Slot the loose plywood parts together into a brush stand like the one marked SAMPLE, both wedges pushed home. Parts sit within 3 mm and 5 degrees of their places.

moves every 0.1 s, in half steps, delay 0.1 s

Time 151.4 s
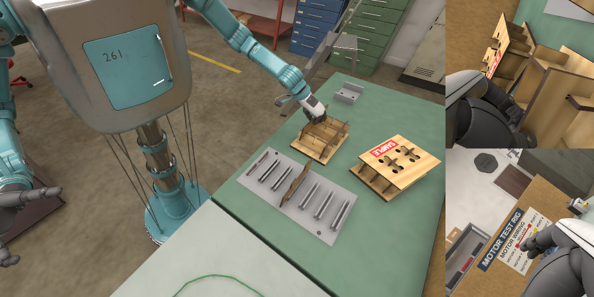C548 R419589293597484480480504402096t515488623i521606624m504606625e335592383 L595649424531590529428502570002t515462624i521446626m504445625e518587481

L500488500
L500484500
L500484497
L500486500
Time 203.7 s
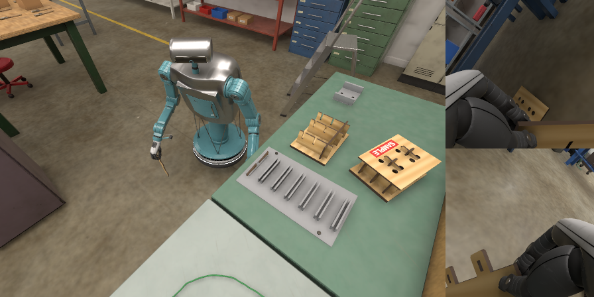C548 R382800503500600500453500412000t523540624i520555626m504550623e408738595 L567830451514599500439509579000t515461625i521447626m504445625e551736527

Rt496525488 L564524503500472496500
L560522503500474498500
Rt495525488i498480491 L548516502498480498500
L532510502498486498500
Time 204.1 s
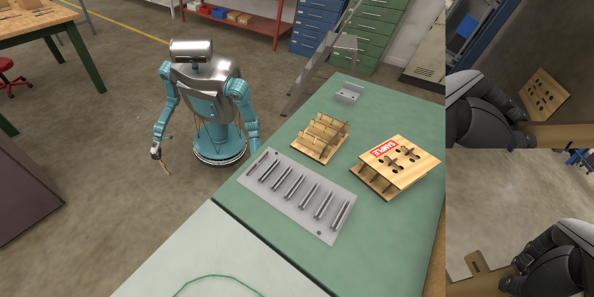C548 R382800503500600500453500412000t522540624i522555626m504551624e408738595 L581835452515599502425510565000t515461625i521447626m504445625e548738520

L516506501
Rt496524489i502477489
hold
hold
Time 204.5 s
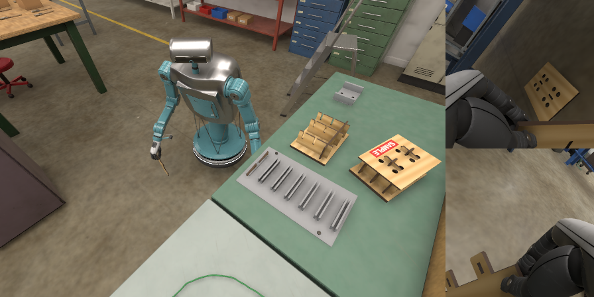C548 R382800503500600500453500412000t520541624i519556626m503552624e408738595 L584836452516599502422511562000t515461625i521447626m504445625e548739517

Rt495524489i500478490 B500502500
B498510500
B495524500
Rt495525488 Lt506472487 B492538500
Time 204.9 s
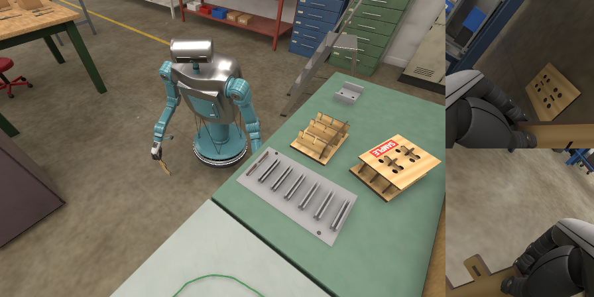C548 R385800502500600500453500412000t519540624i519555626m503553625e409738594 L587836451516599502423511562000t515461625i521447626m504445625e550739516

B490549499
B489555499
Rt494524488i500479489 L500500500 B488556499
B489553500
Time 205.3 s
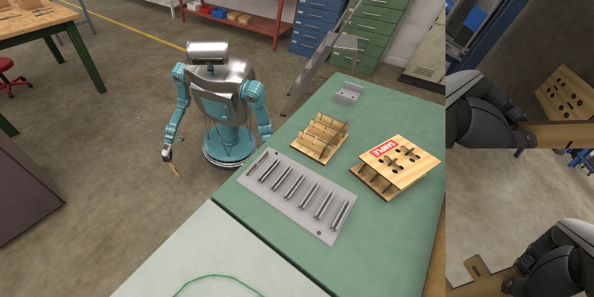C548 R406800496500600500453500412000t518540624i519555626m503553625e429738589 L608836445516599502423511562000t515461625i521447626m504445625e569739511

B491545500
Rt496527488i498484493m501492496 B493534499
Rt501527488i498487494m501490495 B496519499
Rm502488494
